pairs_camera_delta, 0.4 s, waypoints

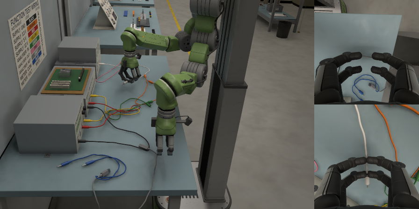R -149 -126 1714, -5 87 49, 83 31 -47, 0, tips 18 -7 131, 18 7 131, -18 9 130, -18 -7 130. L 23 164 1130, -5 87 49, 6 49 -87, 20, tips 18 18 131, 18 -18 131, -18 -18 131, -18 18 131. Base. Camera 781, 5 -87 -49

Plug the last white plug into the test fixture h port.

R: position x=-52 y=-1 z=-6 rotation rx=-2.2 ry=+32.5 rz=+19.0 grip=+1 thumb thumb_x=+1 thumb_y=+21 thumb_z=-18 index index_x=+0 index_y=-31 index_z=-29 middle middle_x=+0 middle_y=-29 middle_z=-25 ring ring_x=+0 ring_y=+29 ring_z=-25 | L: position x=+0 y=+0 z=+0 grip=-1 thumb thumb_x=+0 thumb_y=+0 thumb_z=+0 index index_x=+0 index_y=+0 index_z=+0 middle middle_x=+0 middle_y=+0 middle_z=+0 ring ring_x=+0 ring_y=+0 ring_z=+0 | base forward=+0 left=+0 turn_left=+0.0
